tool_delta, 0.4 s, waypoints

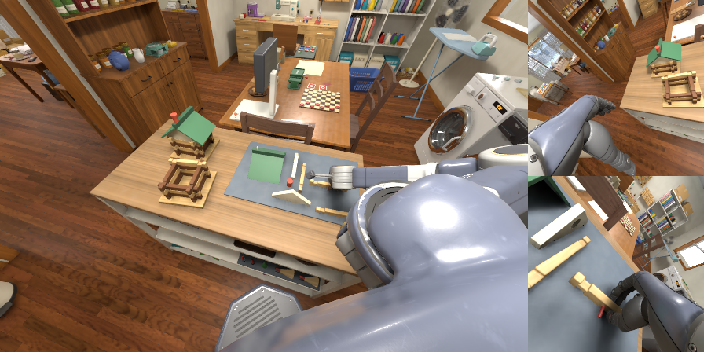R 296 612 442, 20 98 2, 25 -7 97, 14, tips 15 31 125, 24 60 126, 6 61 125, -10 40 66, -22 39 59. L -474 217 161, 0 100 0, 47 0 -88, 96, tips 15 12 123, 21 -106 124, 4 -106 125, -13 -107 122, -28 -104 102. Base. Head -28 51. Camera 645, 0 78 62, 100 0 0

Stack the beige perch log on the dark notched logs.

R499500494500501498486t502518495i499493497m499492497r500500496l501500497 L500500500 B500500500 E501500
